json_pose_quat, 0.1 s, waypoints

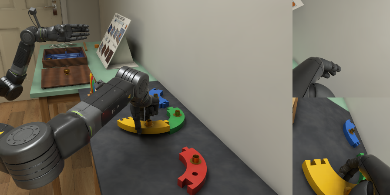R 622 -285 832, 8 4 -100, 70 71 8, 45, tips 15 17 124, 24 76 125, 6 77 125, -10 43 56, -22 41 51. L 568 202 1072, 29 -95 9, -96 -29 -1, 96, tips 15 12 123, 21 -106 124, 4 -106 125, -13 -107 122, -28 -104 102. Camera 243 -996 1255, 45 81 -38, 87 -49 0
{"right": {"position": [0.622, -0.285, 0.832], "rotation": [0.028, 0.377, 0.925, 0.034], "gripper": 0.045, "thumb": [0.015, 0.017, 0.124], "index": [0.024, 0.076, 0.125], "middle": [0.006, 0.077, 0.125], "ring": [-0.010, 0.043, 0.056], "little": [-0.022, 0.041, 0.051]}, "left": {"position": [0.568, 0.202, 1.072], "rotation": [0.434, 0.540, -0.405, 0.596], "gripper": 0.096, "thumb": [0.015, 0.012, 0.123], "index": [0.021, -0.106, 0.124], "middle": [0.004, -0.106, 0.125], "ring": [-0.013, -0.107, 0.122], "little": [-0.028, -0.104, 0.102]}}

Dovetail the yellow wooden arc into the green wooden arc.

{"right": {"position": [0.622, -0.285, 0.825], "rotation": [0.026, 0.374, 0.926, 0.035], "gripper": 0.031, "thumb": [0.016, 0.039, 0.120], "index": [0.022, 0.065, 0.123], "middle": [0.005, 0.066, 0.123]}, "left": {"rotation": [0.434, 0.540, -0.406, 0.597]}}
